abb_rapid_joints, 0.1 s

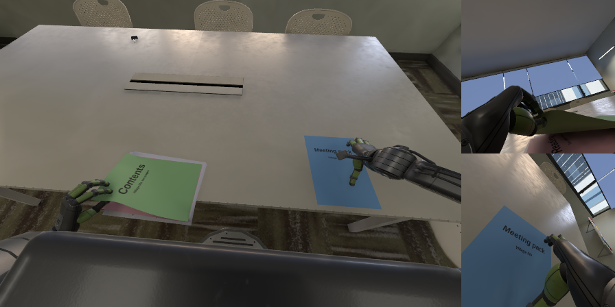R joints 52 79 -81 116 27 -56 71, 425 -408 773, 0 -14 -99, 97 -22 3, 96, tips 15 -36 106, 21 129 107, 4 131 108, -13 131 104, -30 124 84. L joints -61 41 20 97 13 66 45, 237 389 825, 78 -51 -36, -44 -3 -90, 7, tips 19 -38 125, 21 -51 121, 4 -68 125, -12 -68 122, -28 -71 109. Torso joints 371. Base. Head 5 58. Camera 88 5 1326, 54 4 -84, 8 -100 0
T_ROB_R: MoveAbsJ [52.2,79.5,-81.4,115.7,27.4,-55.6,71.4], vmax, fine, tool0;
T_ROB_R: g_MoveTo 96.0;
T_ROB_R: Set_thumb [15.1,-36.1,106.4];
T_ROB_R: Set_index [21.1,129.4,106.9];
T_ROB_R: Set_middle [4.4,130.6,108.0];
T_ROB_R: Set_ring [-12.7,130.8,104.2];
T_ROB_R: Set_little [-30.4,124.3,84.3];
T_ROB_L: MoveAbsJ [-61.2,41.3,20.3,97.3,13.4,65.7,44.9], vmax, fine, tool0;
T_ROB_L: g_MoveTo 6.9;
T_ROB_L: Set_thumb [18.5,-37.6,124.8];
T_ROB_L: Set_index [21.1,-51.1,120.9];
T_ROB_L: Set_middle [4.1,-68.0,124.9];
T_ROB_L: Set_ring [-12.5,-68.4,122.0];
T_ROB_L: Set_little [-27.7,-70.9,109.5];
Set_torso [370.7];
Set_base [0.0,0.0,0.0];
Set_head [4.6,57.6];

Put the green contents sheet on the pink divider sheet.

T_ROB_R: MoveAbsJ [52.0,79.5,-81.5,115.7,27.1,-55.5,71.6], vmax, fine, tool0;
T_ROB_R: Set_thumb [15.7,-36.0,105.9];
T_ROB_R: Set_index [21.1,128.9,107.2];
T_ROB_R: Set_middle [4.1,130.0,108.1];
T_ROB_R: Set_little [-30.5,125.2,83.0];
T_ROB_L: MoveAbsJ [-61.2,41.3,20.3,97.3,13.4,65.6,44.9], vmax, fine, tool0;
T_ROB_L: g_MoveTo 18.0;
T_ROB_L: Set_thumb [14.5,-27.6,124.8];
T_ROB_L: Set_index [21.1,-68.1,125.9];
T_ROB_L: Set_middle [4.1,-67.0,125.9];
T_ROB_L: Set_ring [-12.5,-67.4,122.0];
T_ROB_L: Set_little [-27.7,-68.9,109.5];
Set_base [0.1,0.0,0.0];
Set_head [4.5,57.5];
